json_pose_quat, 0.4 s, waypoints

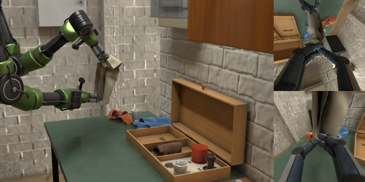R 510 179 183, 82 53 -21, 54 -84 0, 0, tips 0 -6 146, 12 5 147, -12 2 147. L 531 149 377, 54 30 -79, -6 95 32, 0, tips 0 6 143, 12 -3 145, -12 -2 145. Base. Camera 109 -1396 586, 35 91 -23, 93 -36 0
{"right": {"position": [0.510, 0.179, 0.183], "rotation": [0.177, -0.747, -0.222, -0.601], "gripper": 0.000, "thumb": [0.000, -0.006, 0.146], "index": [0.012, 0.005, 0.147], "middle": [-0.012, 0.002, 0.147]}, "left": {"position": [0.531, 0.149, 0.377], "rotation": [0.280, 0.017, 0.946, 0.164], "gripper": 0.000, "thumb": [0.000, 0.006, 0.143], "index": [0.012, -0.003, 0.145], "middle": [-0.012, -0.002, 0.145]}, "base": [0.000, 0.000, 0.000]}

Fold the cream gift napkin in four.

{"right": {"position": [0.512, 0.125, 0.208], "rotation": [0.144, -0.737, -0.263, -0.606], "thumb": [0.000, 0.019, 0.131], "index": [0.012, -0.015, 0.137], "middle": [-0.012, -0.019, 0.136]}, "left": {"position": [0.524, 0.166, 0.374], "rotation": [0.340, -0.036, 0.936, 0.087], "gripper": 0.045, "thumb": [0.000, 0.033, 0.146], "index": [0.012, -0.032, 0.147], "middle": [-0.012, -0.030, 0.146]}}
